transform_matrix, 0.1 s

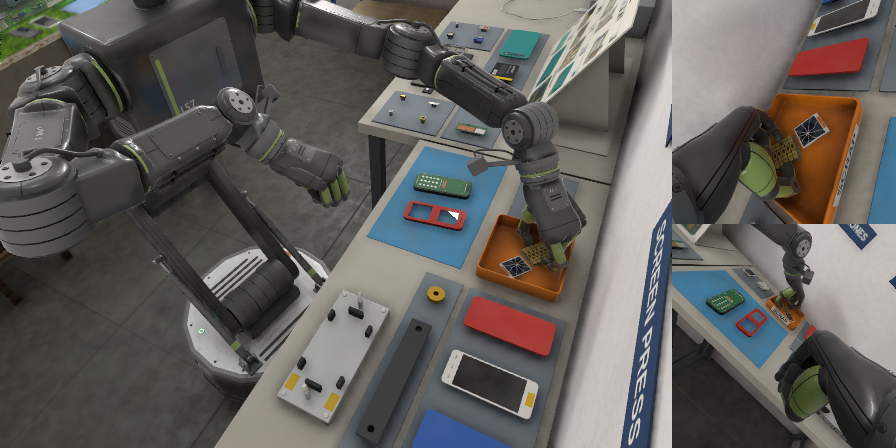R 401 -3 93, 16 8 -98, 88 43 18, 0, tips 21 44 81, 17 48 124, 6 44 75, -10 40 66, -23 39 60. L 709 165 3, 1 0 -100, -87 49 -1, 20, tips 17 -23 107, 17 -70 108, 6 -45 63, -10 -43 56, -22 -42 51. Base. Camera 822 -403 655, -49 47 -73, 76 65 -9
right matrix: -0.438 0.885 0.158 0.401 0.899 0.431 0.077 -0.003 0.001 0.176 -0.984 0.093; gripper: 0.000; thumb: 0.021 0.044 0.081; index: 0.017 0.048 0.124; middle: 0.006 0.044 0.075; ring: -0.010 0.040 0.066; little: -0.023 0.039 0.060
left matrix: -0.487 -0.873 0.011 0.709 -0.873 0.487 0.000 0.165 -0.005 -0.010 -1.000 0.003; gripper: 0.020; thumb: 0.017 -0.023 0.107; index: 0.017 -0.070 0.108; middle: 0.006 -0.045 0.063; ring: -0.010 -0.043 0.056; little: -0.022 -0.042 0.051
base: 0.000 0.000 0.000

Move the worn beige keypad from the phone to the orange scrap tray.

right matrix: -0.438 0.885 0.158 0.401 0.899 0.431 0.077 -0.003 0.000 0.175 -0.984 0.093; thumb: 0.022 0.044 0.080; index: 0.017 0.048 0.125
left matrix: -0.479 -0.878 0.010 0.708 -0.878 0.479 0.000 0.165 -0.004 -0.009 -1.000 0.001; gripper: 0.017; index: 0.017 -0.069 0.107; ring: -0.010 -0.043 0.055
